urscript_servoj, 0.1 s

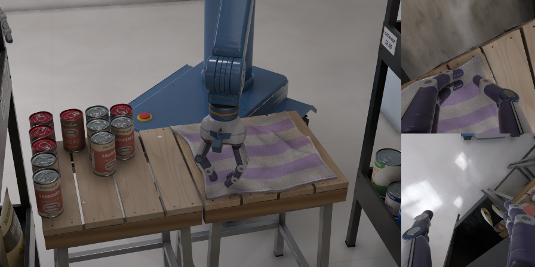R joints 115 0 64 0 -51 -90, 660 -225 681, 0 0 -100, 0 100 0, 126, tips 0 -75 146, 12 74 147, -12 74 147. L joints 87 21 37 1 -47 88, 638 449 521, 4 3 -100, 34 -94 -1, 16, tips 0 17 146, 12 -16 147, -12 -16 147. Torso joints 530. Camera 1599 1037 1358, -70 -47 -54, -56 83 1
servoj([2.0110, 0.0002, 1.1088, -0.0002, -0.8868, -1.5708]) # right
rq_move(0) # right
set_thumb([0.000, -0.075, 0.146]) # right
set_index([0.012, 0.074, 0.147]) # right
set_middle([-0.012, 0.074, 0.147]) # right
servoj([1.5203, 0.3738, 0.6409, 0.0219, -0.8171, 1.5288]) # left
rq_move(223) # left
set_thumb([0.000, 0.017, 0.146]) # left
set_index([0.012, -0.016, 0.147]) # left
set_middle([-0.012, -0.016, 0.147]) # left
set_torso([0.530])

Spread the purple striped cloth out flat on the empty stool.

servoj([2.0099, -0.0002, 1.1070, -0.0002, -0.8876, -1.5705]) # right
servoj([1.6686, 0.4071, 0.8167, -0.0540, -0.8070, 1.5440]) # left
rq_move(193) # left
set_thumb([0.000, 0.025, 0.146]) # left
set_index([0.012, -0.024, 0.147]) # left
set_middle([-0.012, -0.023, 0.147]) # left
